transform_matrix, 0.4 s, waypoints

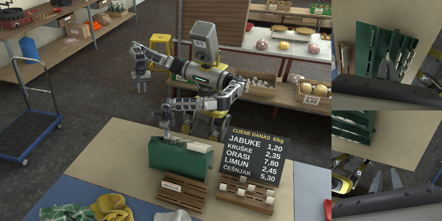R 371 -269 374, 1 0 -100, 69 -73 1, 24. L 481 -6 223, 0 0 -100, -97 -25 0, 5. Base. Camera 1429 650 1235, -66 -46 -59, -57 82 0
right matrix: 0.727 0.687 0.007 0.371 0.687 -0.727 -0.003 -0.269 0.003 0.007 -1.000 0.374; gripper: 0.024
left matrix: 0.246 -0.969 0.001 0.481 -0.969 -0.246 -0.002 -0.006 0.002 0.000 -1.000 0.223; gripper: 0.005
base: 0.000 0.000 0.000

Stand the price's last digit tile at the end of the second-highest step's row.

left matrix: 0.246 -0.969 0.002 0.480 -0.969 -0.246 -0.001 -0.006 0.001 -0.002 -1.000 0.202; gripper: 0.000
